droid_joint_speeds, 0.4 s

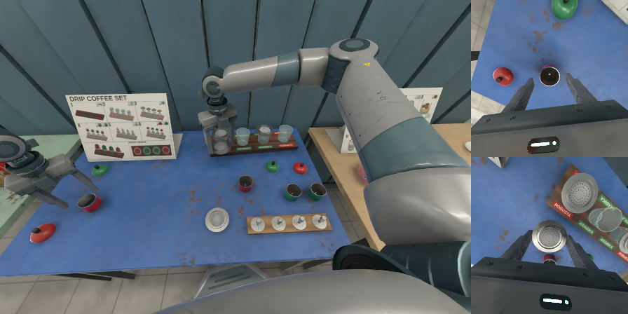R joints 100 23 -103 98 98 -79 54, 598 -62 133, -1 0 -100, 34 -94 -1, 86. L joints 99 73 -109 111 89 -79 68, 510 464 80, 0 0 -100, 50 -86 0, 82. Torso joints 673. Base. Head -13 49. Camera 132 -16 596, 64 -15 -75, -22 -97 0

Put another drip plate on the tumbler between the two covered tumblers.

[-0.04, 0.16, 0.00, -0.55, 0.05, -0.11, -0.84, 0.37, 0.00, 0.00, 0.00, 0.00, 0.00, 0.00, 0.00, 0.36, 0.000, 0.000, 0.000, 0.000, 0.00, 0.00]
